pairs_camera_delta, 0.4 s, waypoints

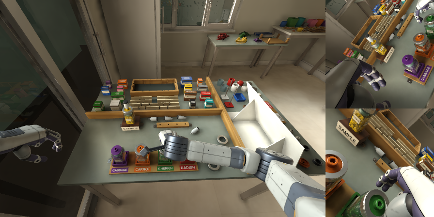R 9 184 620, 1 69 72, -20 -71 68, 67, tips 14 4 124, 24 87 126, 7 86 125, -10 42 57, -22 41 51. L -360 141 414, 0 70 72, -47 64 -62, 26, tips 15 -26 124, 23 -67 125, 6 -67 125, -10 -40 66, -21 -39 60. Base. Camera 698, 0 -70 -72

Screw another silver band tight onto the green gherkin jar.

R: position x=+0 y=+0 z=+1 rotation rx=+0.0 ry=-7.6 rz=-7.9 grip=+1 thumb thumb_x=+1 thumb_y=+0 thumb_z=+0 index index_x=+0 index_y=+1 index_z=+0 middle middle_x=+0 middle_y=+3 middle_z=+0 ring ring_x=+0 ring_y=-1 ring_z=+8 little little_x=+1 little_y=-2 little_z=+7 | L: position x=+0 y=+0 z=+0 rotation rx=-0.1 ry=+0.4 rz=+0.4 thumb thumb_x=+1 thumb_y=+1 thumb_z=+0 index index_x=+0 index_y=+1 index_z=+0 middle middle_x=+0 middle_y=+1 middle_z=+0 ring ring_x=+0 ring_y=+0 ring_z=+0 little little_x=+0 little_y=+0 little_z=+0 | base forward=+0 left=+0 turn_left=+0.0
